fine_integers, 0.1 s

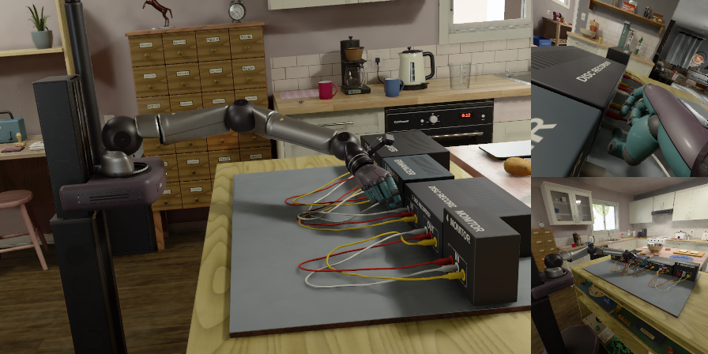R 762 -342 56, 38 -40 -84, -3 -91 42, 11, tips 17 29 106, 17 65 108, 6 43 74, -10 41 64, -22 39 58. Base. Camera 419 -1658 547, 2 96 -28, 100 -5 -8
76163,-34173,5592,26555,801,5277,1055,1718,2867,10644,1737,6530,10812,620,4314,7354,-995,4079,6407,-2186,3929,5803,0,0,0

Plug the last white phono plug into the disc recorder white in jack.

72435,-34110,8118,26546,688,5234,1096,1685,2865,10628,1703,6547,10803,616,4322,7351,-997,4079,6464,-2089,3934,5969,7,3,2
